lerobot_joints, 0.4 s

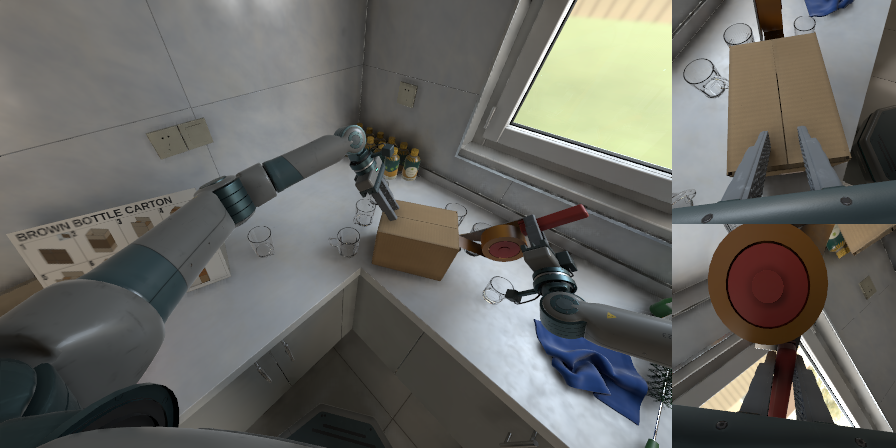R joints 68 67 -107 119 -40 -70 -20, 675 -406 233, 99 -10 0, 7 75 66, 22. L joints 70 16 -65 71 92 -76 -49, 701 -46 186, -6 -58 -81, -99 10 0, 37. Torso joints 769. Base. Head 12 46. Camera 131 14 695, 68 14 -72, 21 -98 0
{"right_j1.pos": 67.9, "right_j2.pos": 66.8, "right_j3.pos": -107.2, "right_j4.pos": 119.5, "right_j5.pos": -39.7, "right_j6.pos": -69.6, "right_j7.pos": -20.0, "right_grip.pos": 17, "left_j1.pos": 69.7, "left_j2.pos": 16.5, "left_j3.pos": -65.3, "left_j4.pos": 70.7, "left_j5.pos": 91.7, "left_j6.pos": -76.0, "left_j7.pos": -49.0, "left_grip.pos": 29, "t1.pos": 769.1, "forward.pos": 0.0, "left.pos": 0.0, "turn_left.pos": 0.0, "pan.pos": 11.9, "tilt.pos": 46.0}

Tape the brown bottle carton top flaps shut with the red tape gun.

{"right_j1.pos": 70.7, "right_j2.pos": 67.1, "right_j3.pos": -107.3, "right_j4.pos": 121.9, "right_j5.pos": -36.9, "right_j6.pos": -69.8, "right_j7.pos": -22.9, "right_grip.pos": 0, "left_j1.pos": 69.2, "left_j2.pos": 16.1, "left_j3.pos": -65.9, "left_j4.pos": 70.0, "left_j5.pos": 91.1, "left_j6.pos": -75.7, "left_j7.pos": -49.4, "left_grip.pos": 30, "t1.pos": 768.2, "forward.pos": 0.0, "left.pos": 0.0, "turn_left.pos": 0.0, "pan.pos": 11.8, "tilt.pos": 46.0}
